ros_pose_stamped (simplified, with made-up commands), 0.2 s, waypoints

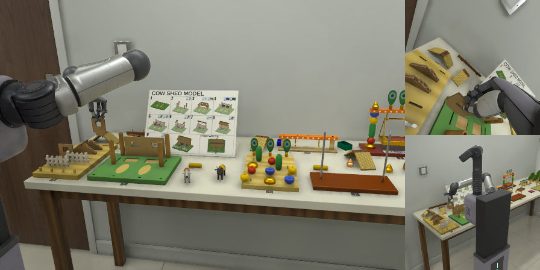R 490 -65 967, 0 1 -100, 96 -29 0, 2, tips 12 31 105, 20 44 106, 5 46 105, -8 35 51. Base. Camera -631 -712 1296, 93 20 -32, 20 -98 -3
pose: {position: {x: 0.4899, y: -0.0648, z: 0.9670}, orientation: {x: -0.803, y: -0.595, z: -0.003, w: 0.004}}
gripper: {position: 0.0015}
thumb: {thumb_x: 0.0119, thumb_y: 0.0310, thumb_z: 0.1051}
index: {index_x: 0.0199, index_y: 0.0444, index_z: 0.1056}
middle: {middle_x: 0.0055, middle_y: 0.0459, middle_z: 0.1051}
ring: {ring_x: -0.0083, ring_y: 0.0347, ring_z: 0.0511}
base: {forward: 0.0000, left: 0.0000, turn_left: 0.000}

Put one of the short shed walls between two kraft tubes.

pose: {position: {x: 0.4912, y: -0.1113, z: 0.9733}, orientation: {x: -0.861, y: -0.508, z: 0.001, w: 0.003}}
gripper: {position: 0.0000}
thumb: {thumb_x: 0.0123, thumb_y: 0.0365, thumb_z: 0.1037}
index: {index_x: 0.0191, index_y: 0.0411, index_z: 0.1045}
middle: {middle_x: 0.0053, middle_y: 0.0438, middle_z: 0.1042}
ring: {ring_x: -0.0082, ring_y: 0.0348, ring_z: 0.0512}
